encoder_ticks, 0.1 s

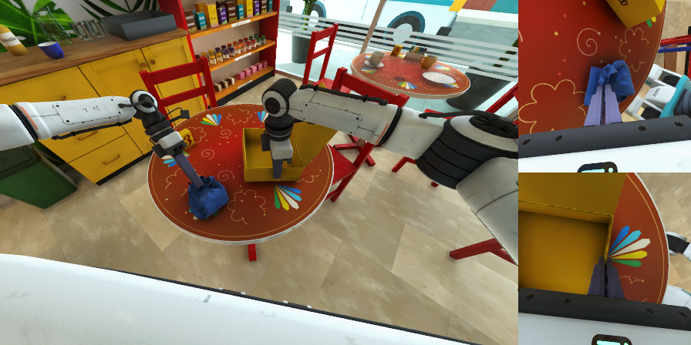R joints 84 4 -90 71 83 -90 -38, 497 13 808, 2 -5 -100, -97 -26 0, 3. L joints 86 56 -104 81 -54 81 -17, 426 260 796, -32 -48 -82, -45 -68 58, 4. Torso joints 290. Base. Head 9 52. Camera 145 13 1252, 61 10 -78, 16 -99 0
3003,2093,1021,2857,2987,1027,1618,3,3025,2684,870,2965,1432,2966,1858,4,290,0,0,2048,2156,2635

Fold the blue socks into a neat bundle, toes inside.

3007,2109,1015,2903,2979,1024,1586,0,3025,2678,871,2955,1431,2979,1843,0,290,0,0,2048,2154,2635
